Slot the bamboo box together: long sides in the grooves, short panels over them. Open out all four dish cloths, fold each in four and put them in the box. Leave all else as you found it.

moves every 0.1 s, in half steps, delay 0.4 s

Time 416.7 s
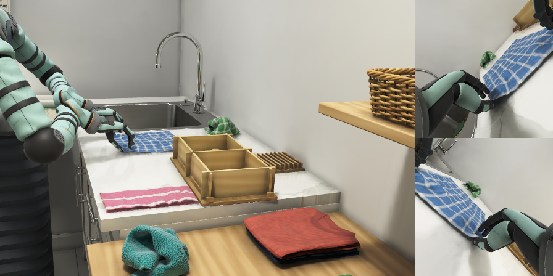C516 R438610594540590514585457532021t513523604i518558605m504556605e407583506 L421610639539591515415542469022t513478604i518442606m504443605e347569689

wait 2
Rt500499500
R499498498
L498496501
hold
L496498499
hold
R497496497t499498501
hold
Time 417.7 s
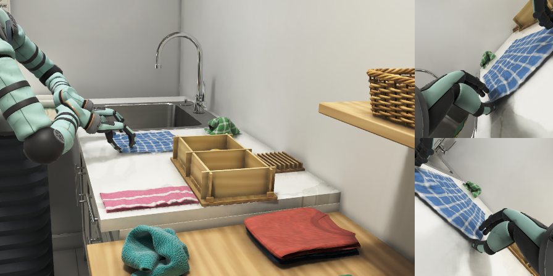C516 R438610594540590514585457532024t513522604i518558605m503558605e407583505 L421609639539591515415542469024t513479604i518443606m504442605e347568690

R498498499
R498498499
R497496497 L496494499
R495494494 L494492500
R492490491 L490490499
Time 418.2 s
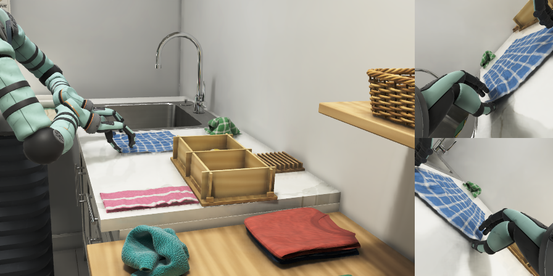C516 R438610594540590514585457532024t512521605i518558605m503558605e407583505 L421610639539591515415542469024t513479604i518443606m504442605e347568690

R491486489t500501499 L486486498
R490480491499500504500 L485480500499500502500
R492476491498500506500e502498499 L487474500498500506500
R494472492498500508500e504498501 L492472500498500508500
R495468494497500510500e500502506 L494470500497500510500
R499464498497500512500e500504513 L498464501495500511500
